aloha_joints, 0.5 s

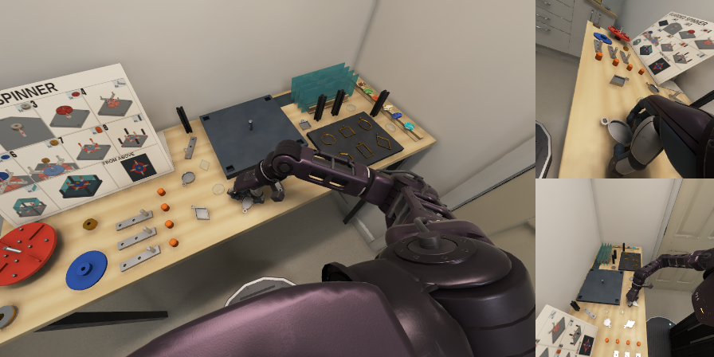R joints 30 44 -51 117 64 -63 -4, 383 -53 851, -15 9 -98, 49 87 0, 24, tips 13 14 91, 13 65 91, 5 36 62, -8 34 56, -18 33 50. Torso joints 685. Base. Camera 116 -25 1392, 50 -17 -85, -33 -95 0
[0.531, 0.765, -0.884, 2.048, 1.109, -1.096, -0.063, 0.30, 0.013, 0.014, 0.091, 0.013, 0.065, 0.091, 0.005, 0.036, 0.062, -0.008, 0.034, 0.056, -0.018, 0.033, 0.050, 0.685, 0.000, 0.000, 0.000]

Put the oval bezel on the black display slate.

[0.512, 0.756, -0.896, 2.030, 1.090, -1.077, -0.074, 0.29, 0.013, 0.014, 0.091, 0.013, 0.065, 0.092, 0.005, 0.036, 0.062, -0.008, 0.034, 0.056, -0.018, 0.033, 0.050, 0.685, 0.000, 0.000, 0.000]
